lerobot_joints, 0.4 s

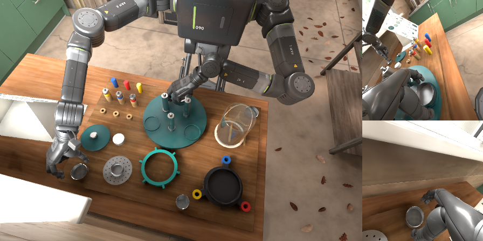R joints 104 34 -116 49 79 -47 77, 748 -374 61, 20 21 -96, 71 -70 0, 75, tips 15 2 124, 24 92 126, 6 92 125, -10 40 66, -21 39 60. L joints 81 24 -82 121 59 -65 32, 362 -70 45, -1 -2 -100, -39 92 -2, 75, tips 15 -2 124, 24 -91 126, 6 -92 125, -10 -40 65, -22 -40 58. Torso joints 207. Base. Camera 828 25 755, -44 -8 -89, -21 98 1
{"right_j1.pos": 104.0, "right_j2.pos": 34.2, "right_j3.pos": -115.8, "right_j4.pos": 49.2, "right_j5.pos": 78.6, "right_j6.pos": -46.6, "right_j7.pos": 77.0, "right_grip.pos": 78, "right_thumb_x.pos": 14.6, "right_thumb_y.pos": 1.8, "right_thumb_z.pos": 124.1, "right_index_x.pos": 24.0, "right_index_y.pos": 92.1, "right_index_z.pos": 125.6, "right_middle_x.pos": 6.2, "right_middle_y.pos": 91.9, "right_middle_z.pos": 124.8, "right_ring_x.pos": -9.7, "right_ring_y.pos": 40.4, "right_ring_z.pos": 66.2, "right_little_x.pos": -21.4, "right_little_y.pos": 39.0, "right_little_z.pos": 59.6, "left_j1.pos": 81.1, "left_j2.pos": 23.8, "left_j3.pos": -82.0, "left_j4.pos": 121.3, "left_j5.pos": 59.4, "left_j6.pos": -65.2, "left_j7.pos": 31.5, "left_grip.pos": 78, "left_thumb_x.pos": 15.0, "left_thumb_y.pos": -1.6, "left_thumb_z.pos": 124.5, "left_index_x.pos": 23.8, "left_index_y.pos": -91.3, "left_index_z.pos": 125.6, "left_middle_x.pos": 6.1, "left_middle_y.pos": -91.7, "left_middle_z.pos": 125.3, "left_ring_x.pos": -9.8, "left_ring_y.pos": -40.3, "left_ring_z.pos": 65.4, "left_little_x.pos": -21.7, "left_little_y.pos": -39.5, "left_little_z.pos": 58.3, "t1.pos": 207.4, "forward.pos": 0.0, "left.pos": 0.0, "turn_left.pos": 0.0}

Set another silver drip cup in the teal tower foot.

{"right_j1.pos": 104.0, "right_j2.pos": 34.2, "right_j3.pos": -115.9, "right_j4.pos": 49.2, "right_j5.pos": 78.6, "right_j6.pos": -46.6, "right_j7.pos": 77.0, "right_grip.pos": 79, "right_thumb_x.pos": 14.7, "right_thumb_y.pos": 1.8, "right_thumb_z.pos": 124.0, "right_index_x.pos": 23.7, "right_index_y.pos": 92.4, "right_index_z.pos": 125.2, "right_middle_x.pos": 6.1, "right_middle_y.pos": 91.3, "right_middle_z.pos": 124.7, "right_ring_x.pos": -9.7, "right_ring_y.pos": 40.4, "right_ring_z.pos": 66.2, "right_little_x.pos": -21.2, "right_little_y.pos": 39.0, "right_little_z.pos": 59.7, "left_j1.pos": 87.2, "left_j2.pos": 26.1, "left_j3.pos": -77.0, "left_j4.pos": 124.3, "left_j5.pos": 67.7, "left_j6.pos": -69.4, "left_j7.pos": 33.3, "left_grip.pos": 78, "left_thumb_x.pos": 15.1, "left_thumb_y.pos": -1.2, "left_thumb_z.pos": 124.5, "left_index_x.pos": 23.8, "left_index_y.pos": -91.6, "left_index_z.pos": 125.6, "left_middle_x.pos": 6.0, "left_middle_y.pos": -91.8, "left_middle_z.pos": 125.3, "left_ring_x.pos": -9.9, "left_ring_y.pos": -40.2, "left_ring_z.pos": 65.4, "left_little_x.pos": -21.5, "left_little_y.pos": -39.5, "left_little_z.pos": 58.5, "t1.pos": 207.9, "forward.pos": 0.0, "left.pos": 0.0, "turn_left.pos": 0.0}
